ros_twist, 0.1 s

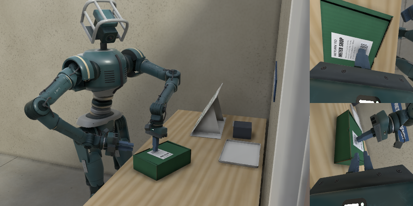R 367 -171 120, 74 65 -19, 25 0 97, 14. L 444 -72 96, 0 -9 -100, -99 13 -1, 0. Base. Camera 1322 -1225 768, -58 76 -28, 80 60 -1

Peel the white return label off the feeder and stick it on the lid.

right_twist: {linear: {x: 0.000, y: 0.000, z: 0.000}, angular: {x: 0.00, y: 0.00, z: 0.00}}
right_gripper: {position: 0.014}
left_twist: {linear: {x: -0.044, y: 0.004, z: -0.040}, angular: {x: 0.00, y: 0.00, z: 0.00}}
left_gripper: {position: 0.000}
cmd_vel: {linear: {x: 0.000, y: 0.000}, angular: {z: 0.00}}
